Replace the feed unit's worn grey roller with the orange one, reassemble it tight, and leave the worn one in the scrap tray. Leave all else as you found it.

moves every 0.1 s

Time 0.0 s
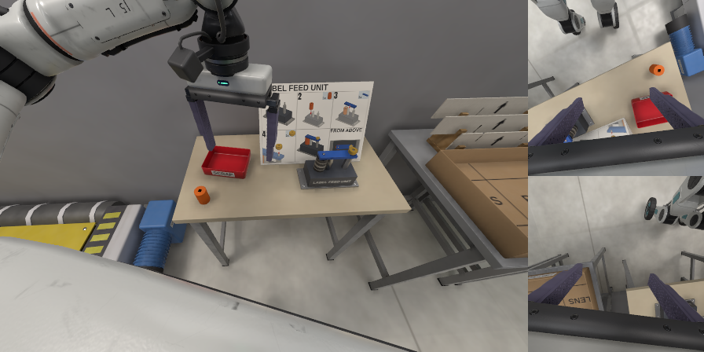C551 R636559267500600500403500524128e564475255 L486575325500600500403500524128e414527314

hold
B500500496
B500500487
B500500474
R501500499 L501500500 B500500461
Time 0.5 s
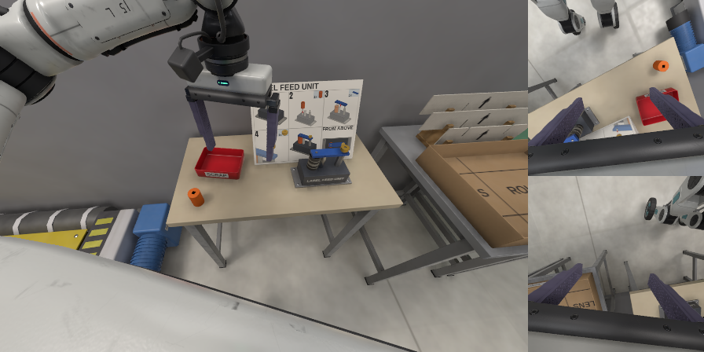C551 R635550263500600500403500526128e561466254 L485566324500600500403500526128e412518313

B500500450
R501500499 L501500500 B500500441
L501500500 B500500434
R500500499 B500500429
B500500427
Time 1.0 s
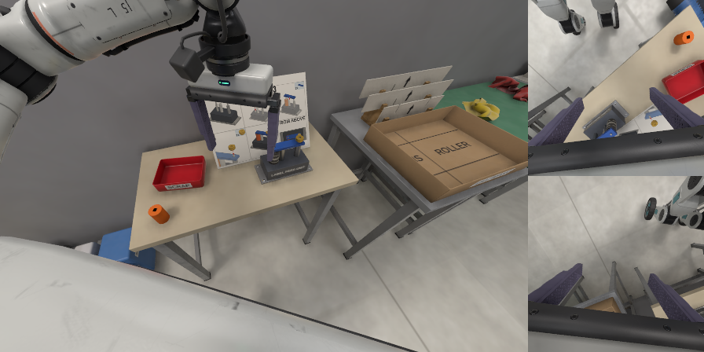C551 R638552261500600500404500527128e564468253 L489569324500600500404500526128e414520312

B500500427
R500500500 B500500429
B500500434
B500500442
B500500451
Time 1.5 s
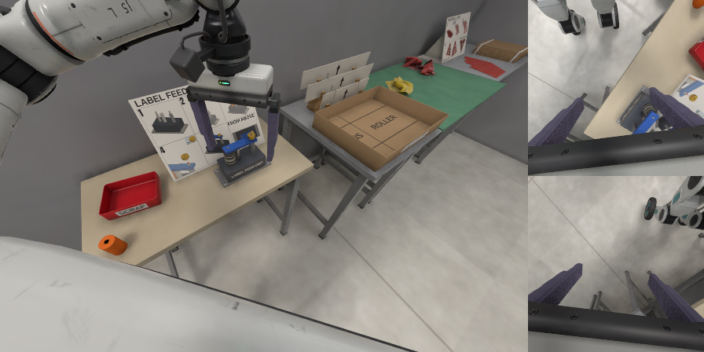C551 R640552256500600500404500527128e566467248 L492568319500600500404500527128e417519309

B500500462
R499500501 L499500500 B500500474
B500500487
R499500502 L499500500
L499500500
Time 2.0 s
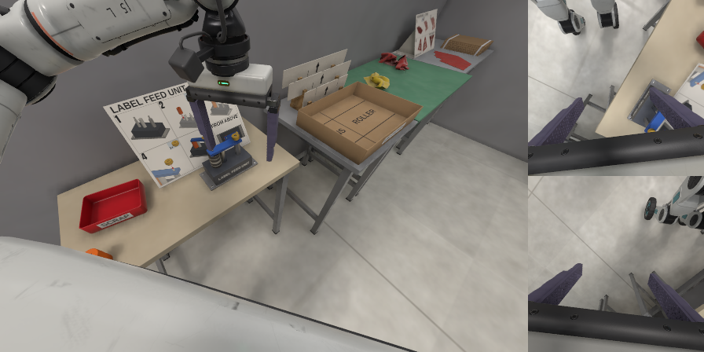C551 R640555266500600500403500524128e567471255 L489571325500600500403500524128e417522313

hold
hold
L500500501500500500460
L498503509500499500460e499497499
L495507519500498500460e498494498
L493510530500497500460e498499499
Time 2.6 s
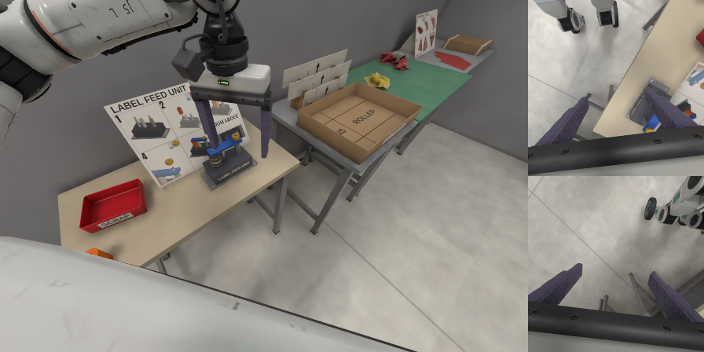C551 R640555266500600500403500524128e567471255 L489572327500600500403500523109e417521313

L491513539500497500460e500505501
L490516543500498500464
L490516546501498500500
L489516546501498500500
L489516546501497500500
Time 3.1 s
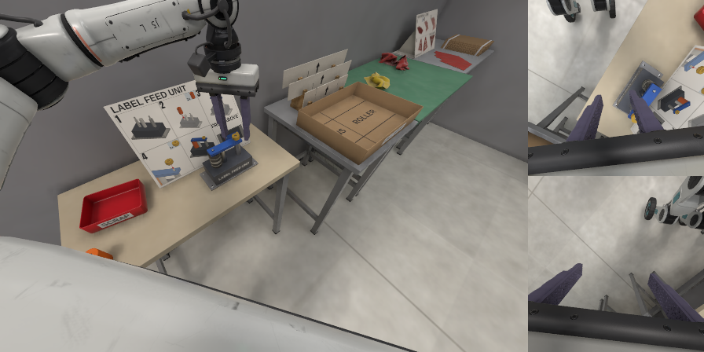C551 R640555266500600500403500524128e567471255 L483580350500600499402500518052e419525314

L490516546501497500500
L490516546501498500500
L491518541501498500500
L493519533501498500500
L496518521502497500500
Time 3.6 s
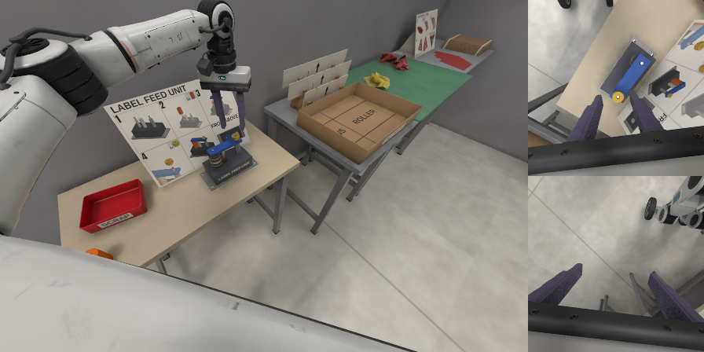C551 R640555266500600500403500524128e567471255 L477589374500600499401500513052e430530317

L499517509
L501510503501499500500
hold
hold
L500500500
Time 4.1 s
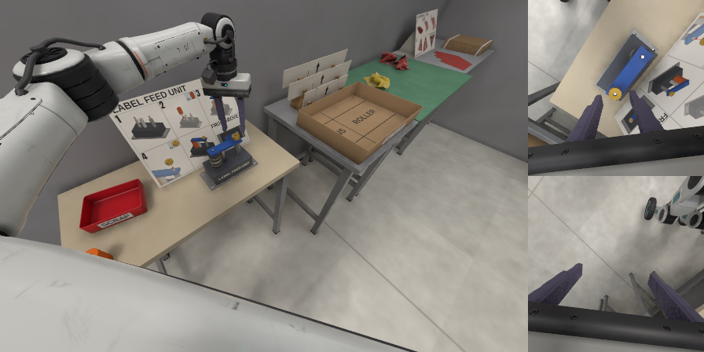C551 R640555266500600500403500524128e567471255 L477595378500600500401500511052e431532318

L500501500500500500486
L501509499
L502516499
L501519499
L500517499
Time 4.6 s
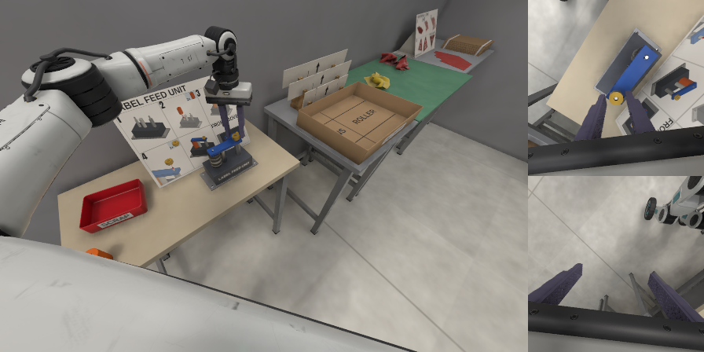C551 R640555266500600500403500524128e567471255 L477602377500600500401500511038e431535318

L500510500
hold
hold
L500500500500500500462
hold
hold
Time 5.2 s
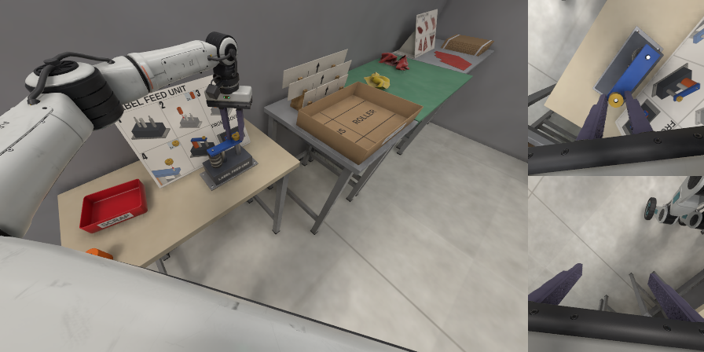C551 R640555266500600500403500524128e567471255 L477603377500600500401500511034e431536318

hold
L500500500500496500500
L500500500500478501500
L500500500500460501500
L500500500500452500500
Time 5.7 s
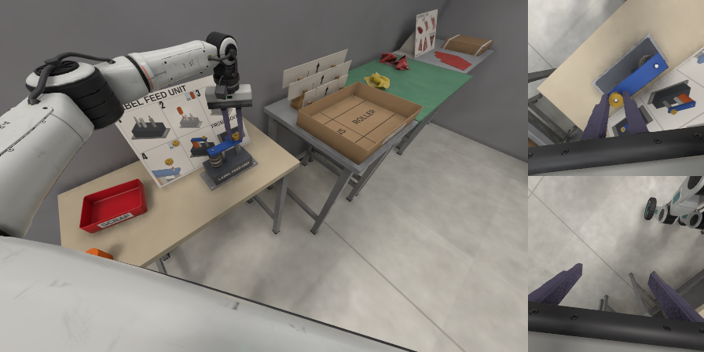C551 R640555266500600500403500524128e567471255 L477603377500600500402500478026e431536318

L500500500500450500500
L500500500500450500500
L500500500500450500500
L500500500500450500500
Re499500500 L500500500500450500500e501496500
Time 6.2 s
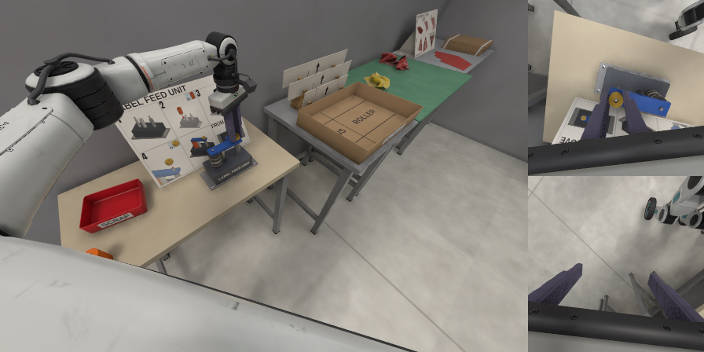C551 R640555266500600500403500524128e567471255 L477603377500600500462500407026e431536318

L500500500500450500500
L500500500499450500500
L500500500499449500500
L500500499500449500500
L500500499500450500500
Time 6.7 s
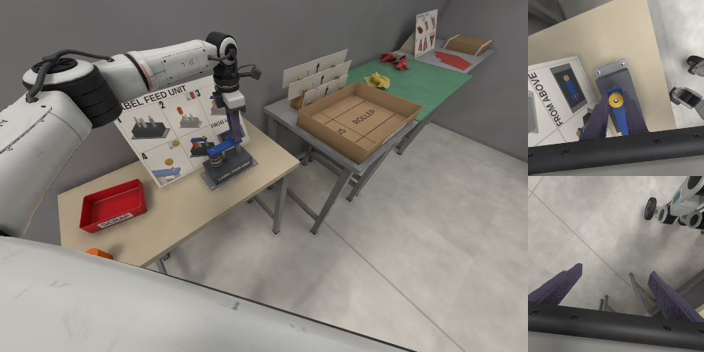C551 R640555266500600500403500524128e567471255 L477603377500600500555500416026e431535318

L500500499499450500500
L500500499499450500500
L500500499500450500500
L500500499500450500500
L500500499500450500500
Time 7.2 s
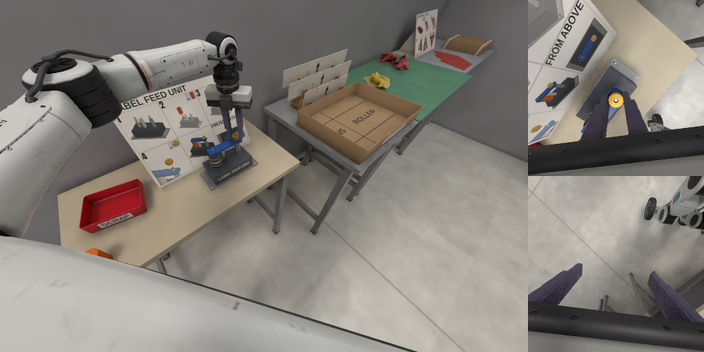C551 R640555266500600500403500524128e567471255 L477603377500600500599500488026e431535318

L500500499500450500500
L500500499500450500500
L500499499500450500500
L500499499500450500500
L500499499500450500500
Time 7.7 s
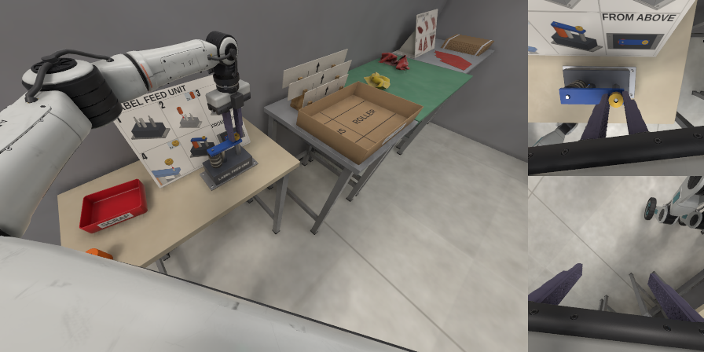C551 R640555266500600500403500524128e567471255 L477603377500600500559500581026e431535318

L500499499500450500500
L500499499500449500500
L500499500500449500500e500496499
L500499500500450500500
L500499500500454500515
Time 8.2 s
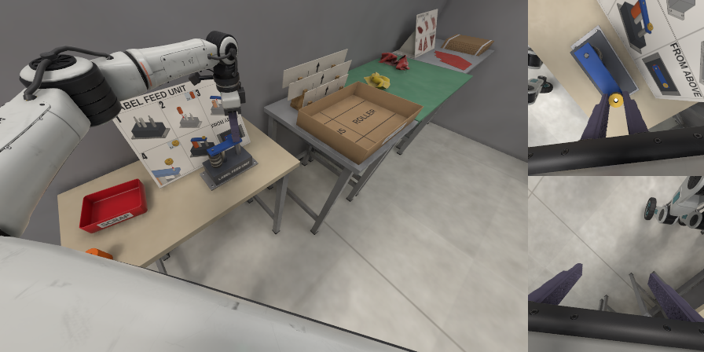C551 R641551264500600500403500525128e569467254 L480599377500600500477500597026e433530318

L500499500500471500509
hold
hold
hold
hold
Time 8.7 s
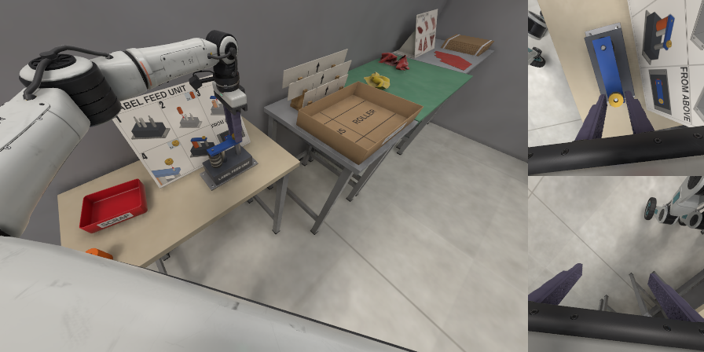C551 R641551264500600500403500525128e569467254 L480598377500600500445500583035e433530318

hold
hold
L500501500500523500500
L500501500500545500500
L500500500500552500500
L500500500500553500500
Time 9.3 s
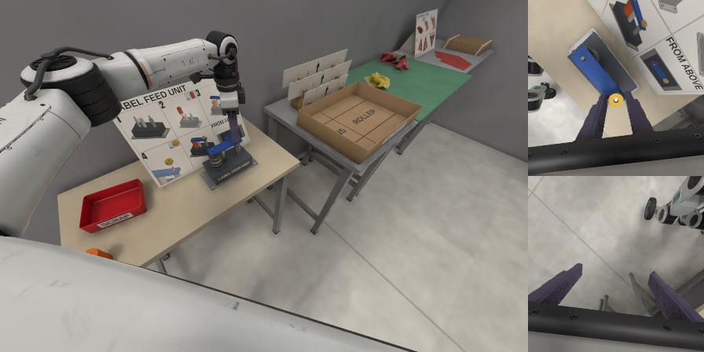C551 R641551264500600500403500525128e569467254 L480599377500600500486500599035e433530318

L500500500500554500500
L500500500500554499500
L500500500500553499500
L500500500500553500500
L501500500500554500500
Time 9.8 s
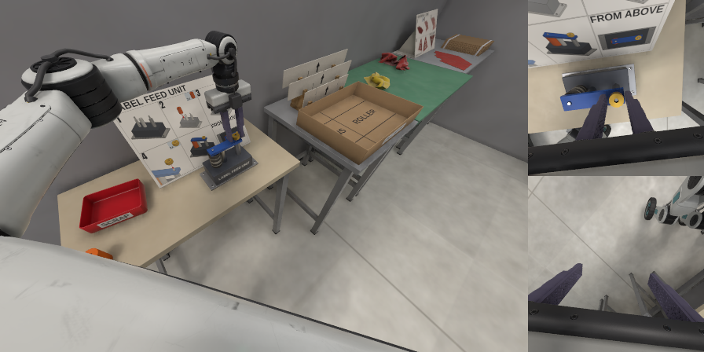C551 R641551264500600500403500525128e569467254 L480599377500600500584500555035e433530318

L501500500500554500500
L500500500500553500500
L500500500500553500500
L499500500500553500500
L499500500500553500500
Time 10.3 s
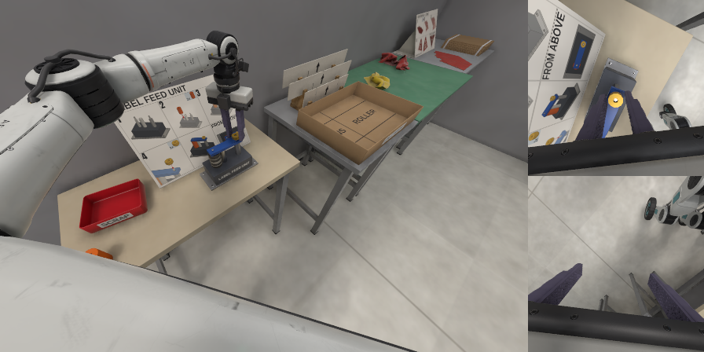C551 R641551264500600500403500525128e569467254 L480599377500600500590500456035e434531318

L500500500500553499500
L500500500500553499500
L500500500500554500500
L500500500500554500500
L500500500500553500500
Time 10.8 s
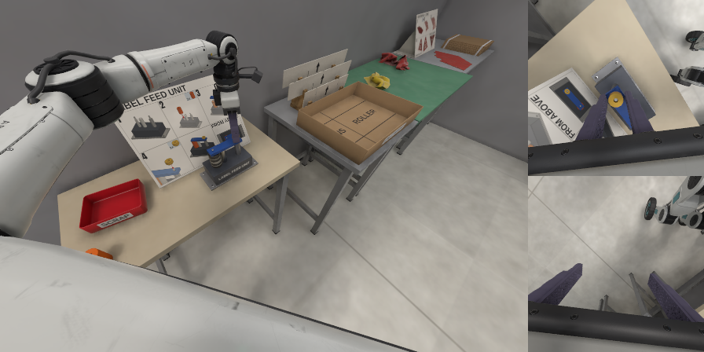C551 R641551264500600500403500525128e569467254 L480599377500600500509500400035e433531318

L500500500500553500500
L500500500500553500500
L500500500500553500500
L500501500500553500500
L500501500500554500500
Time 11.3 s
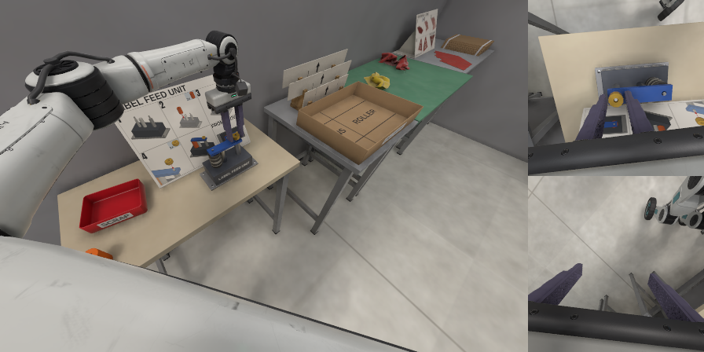C551 R641551264500600500403500525128e569467254 L480599377500600500420500441035e433531318

L500500500500554500500
L500499500500553500500
L500500500500553500500
L500500500500550500500
L500500500500530500500
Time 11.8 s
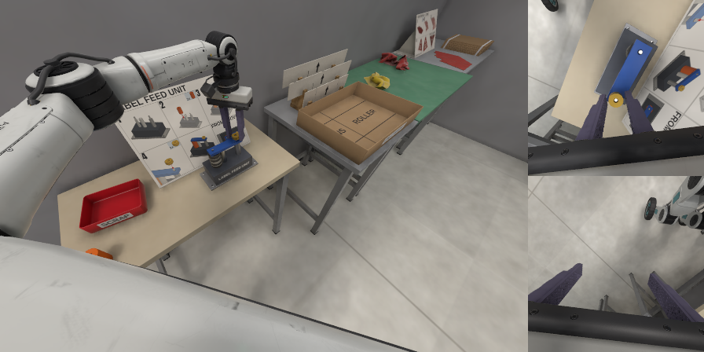C551 R641551264500600500403500525128e569467254 L480599377500600500407500537035e433532318

L500500500500510500500
hold
L500500500500500500465
hold
hold
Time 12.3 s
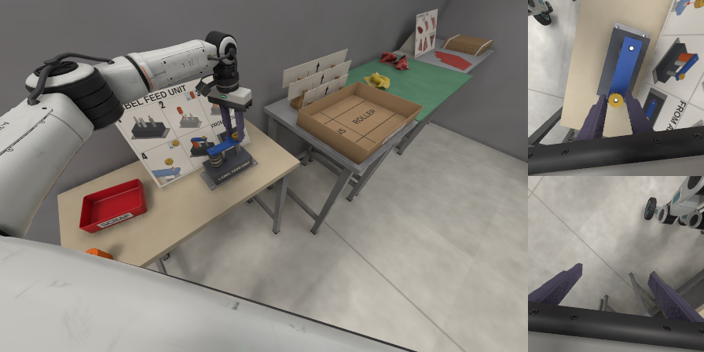C551 R641551264500600500403500525128e569467254 L480599377500600500411500545034e433532318

hold
hold
hold
L500500500500496500500
Re500500501 L500500500500477500500e500496500
L500500500500457500500
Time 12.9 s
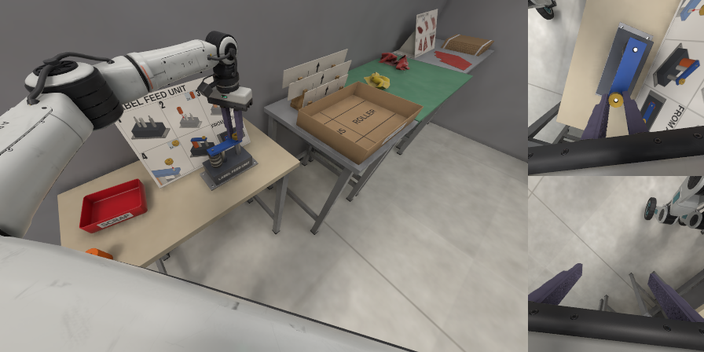C551 R641551264500600500403500525128e569467254 L480599377500600500405500531026e433531318

L500500500500448500500
L500500500500447500500
L500500500500447500500
L500500500500446500500
L500500500500446500500
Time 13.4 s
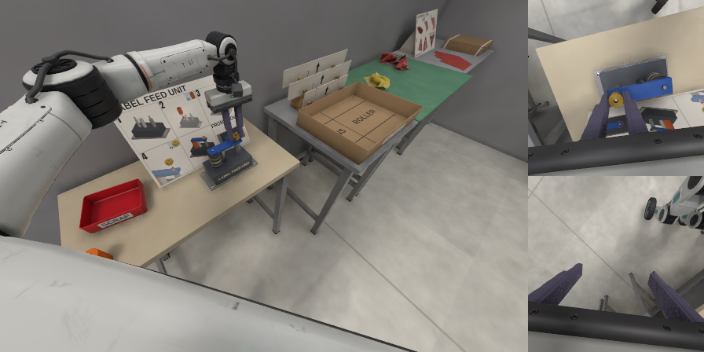C551 R640555266500600500403500524128e567471255 L477603377500600500424500435026e431535318

L500500500499447500500
L500500500499447500500
L500500500500446500500
L500500500500446500500
L500500500500447500500
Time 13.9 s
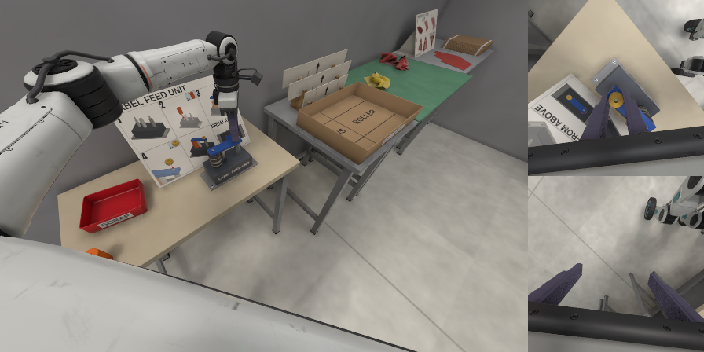C551 R640555266500600500403500524128e567471255 L477603377500600500517500401026e431535318

L500500500500447500500
L500500499499447500500
L500500499499447500500
L500500499500446500500
L500500499500446500500
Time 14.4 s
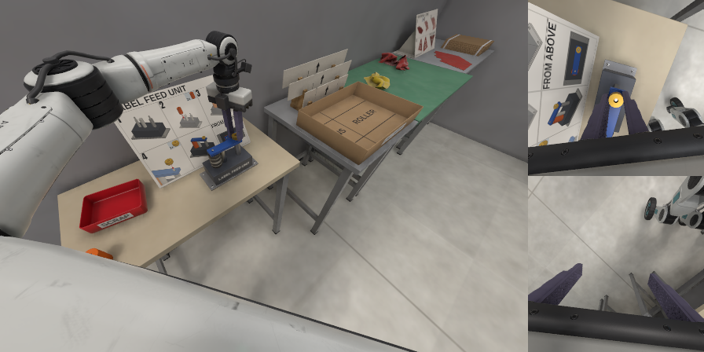C551 R640555266500600500403500524128e567471255 L477603377500600500589500454026e431536318

Re499500500 L500499499499447500500e501496500
L500499499499447500500
L500499499500446500500
L500499499500446500500
L500499499500447500500
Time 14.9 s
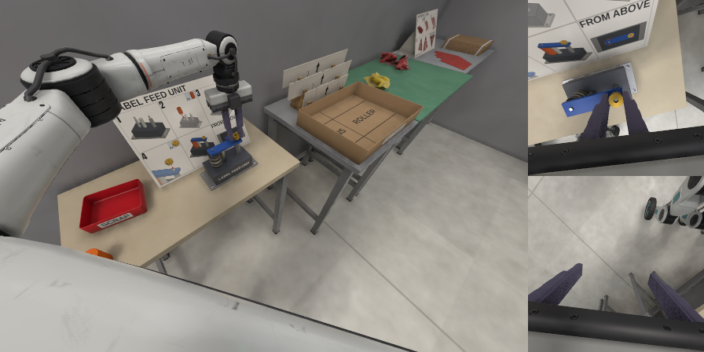C551 R640555266500600500403500524128e567471255 L477603377500600500585500553026e431534318

L500499499500447500500
L500499499500446500500
L500499500500446500500
L500499500500447500500
L500499500500447500500
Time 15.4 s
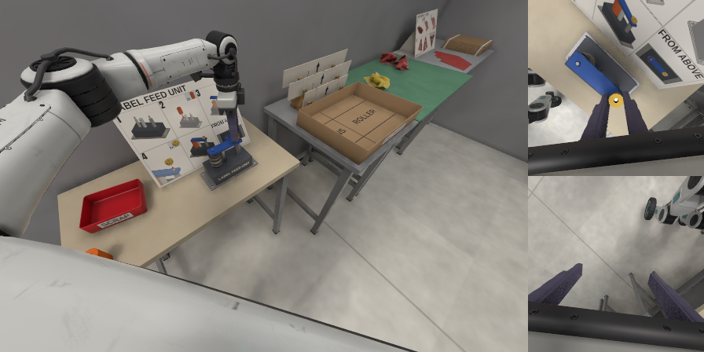C551 R640555266500600500403500524128e567471255 L477603377500600500489500599026e431535318

L500499500500450500515
L500499500500469500509
hold
hold
L500500500500500500500
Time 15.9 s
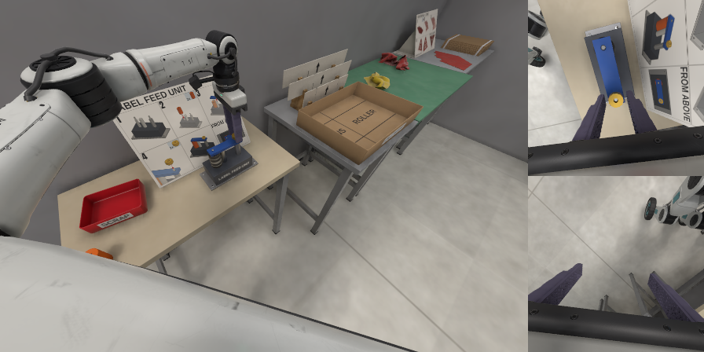C551 R640555266500600500403500524128e567471255 L477603377500600500444500583041e431534318

hold
hold
hold
L500500500500523500500
L500500500500546500500
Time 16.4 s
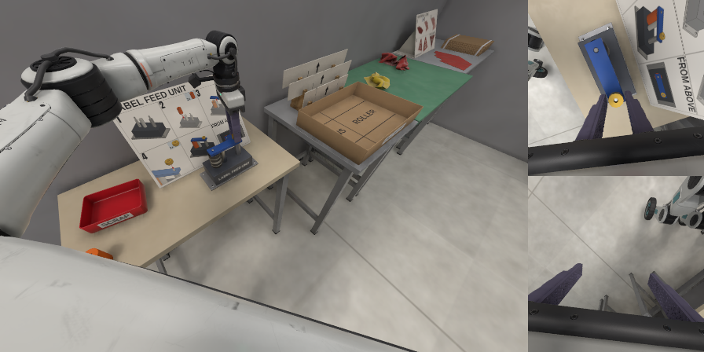C551 R640555266500600500403500524128e567471255 L477603377500600500466500594035e431535318

L500500500500553500500
L500500500500553500500
L500500500500553500500
L500500500500554500500
L500500500500554500500
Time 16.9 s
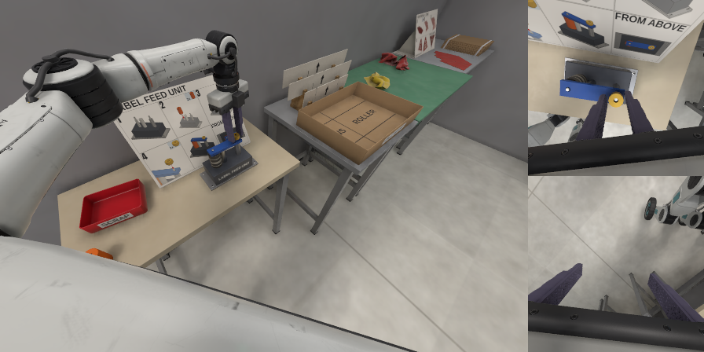C551 R640555266500600500403500524128e567471255 L477603377500600500563500578035e431535318

L500500500500553500500
L500500500500553500500
L500500500500553500500
L500500500500553500500
L500500500500553499500
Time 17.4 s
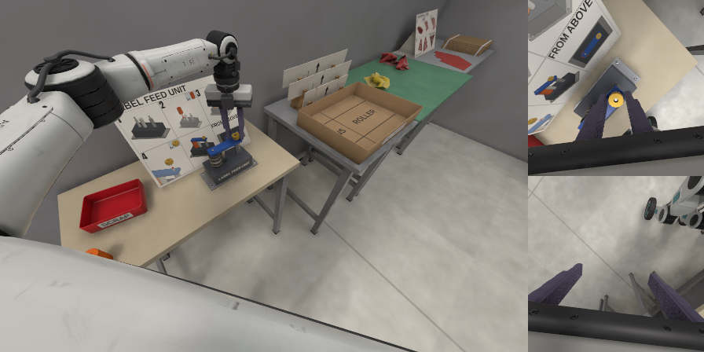C551 R640555266500600500403500524128e567471255 L477603377500600500599500487035e431535318

L500500500500554499500
L500500500500554500500
L500500500500553500500
L500500500500553500500
L499501500500553500500
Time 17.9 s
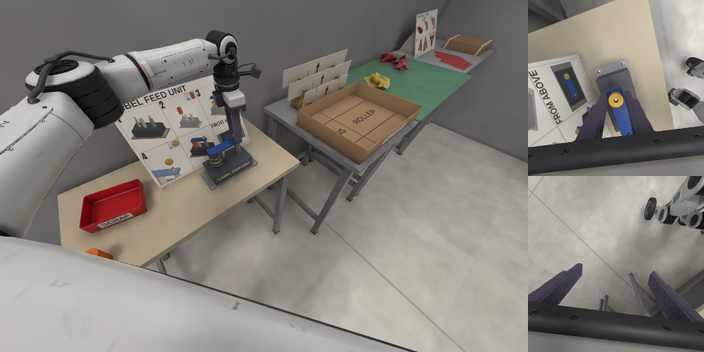C551 R640555266500600500403500524128e567471255 L477603377500600500549500413035e431536318

L500501500500553500500
L500500500500553500500
L501500499500554500500
L500500500500554500500
L500500500500553500500
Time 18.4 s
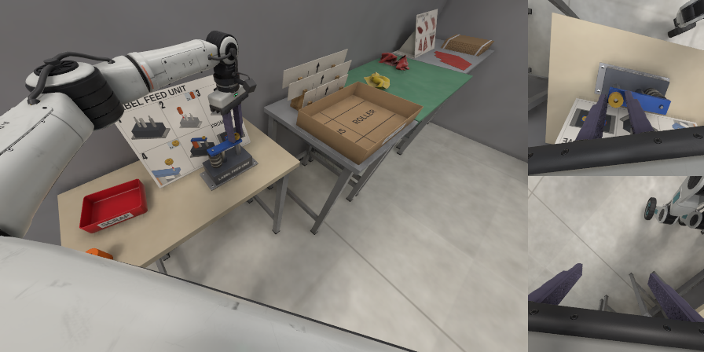C551 R640555266500600500403500524128e567471255 L477603377500600500450500413035e431536318

L500500500500553500500
L500500500500553500500e501497499
L500500500500553500500
L500500500500553500500
L500500500500554500500
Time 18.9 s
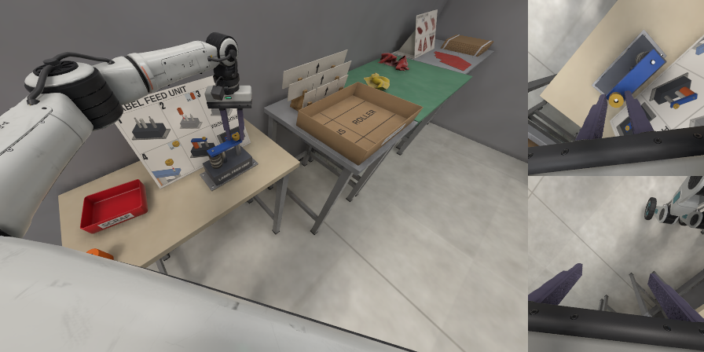C551 R640556266500600500403500524128e567472255 L477604377500600500400500508035e431536318

L500500500500550500500
L500500500500530500500
L500500500500510500500
hold
L500500500500500500465
hold
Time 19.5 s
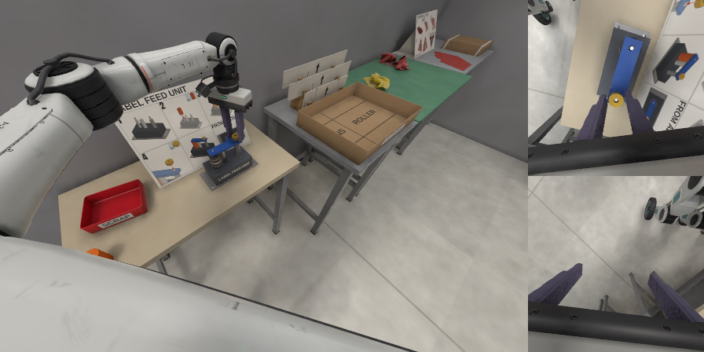C551 R640556266500600500403500524128e567471255 L477604377500600500410500544035e431536318

hold
hold
hold
hold
L500500500500496500500
L500500500500477500500
